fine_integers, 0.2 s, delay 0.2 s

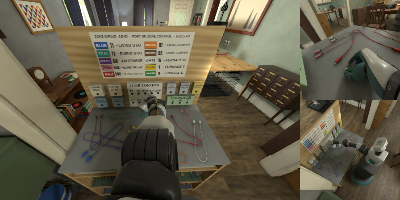R -61 -711 863, -55 -45 -70, -63 78 0, 17, tips 16 24 124, 15 69 125, 6 44 75, -10 40 66, -21 39 60. Base. Head -83 39. Camera 0 -93 1554, 9 -77 -63, -99 -12 0
-6106,-71099,86337,7909,-22389,3288,1699,1562,2449,12430,1545,6916,12547,649,4379,7463,-970,4007,6585,-2144,3903,5989,0,0,0,-14516,6817

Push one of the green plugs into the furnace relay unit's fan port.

-5286,-70376,85956,7937,-22389,3314,1694,1518,2410,12452,1534,6943,12550,632,4324,7424,-1022,4018,6575,-2126,3904,6002,0,0,-3,-14511,6817
